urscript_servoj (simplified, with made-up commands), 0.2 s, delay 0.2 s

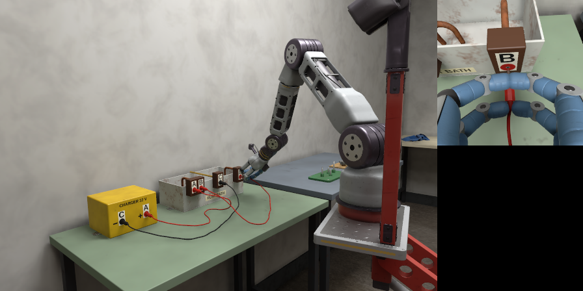R joints 37 41 117 -35 -25 107, 800 -347 104, 67 -21 -71, -29 -96 1, 0, tips 18 -5 131, 18 4 132, -18 9 131, -18 -9 131. Torso joints 485. Base. Camera 127 1049 481, 50 -85 -15, -86 -50 -3
servoj([0.6479, 0.7226, 2.0344, -0.6065, -0.4294, 1.8740])
rq_move(255)
set_thumb([0.018, -0.005, 0.131])
set_index([0.018, 0.004, 0.132])
set_middle([-0.018, 0.009, 0.131])
set_ring([-0.018, -0.009, 0.131])
set_torso([0.485])
set_base([0.000, 0.000, 0.0000])

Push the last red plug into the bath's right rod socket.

servoj([0.6400, 0.7317, 2.0101, -0.6126, -0.4160, 1.8891])
set_thumb([0.018, 0.015, 0.114])
set_index([0.018, -0.027, 0.104])
set_middle([-0.018, -0.020, 0.107])
set_ring([-0.018, 0.020, 0.107])
set_base([0.000, 0.000, -0.0001])
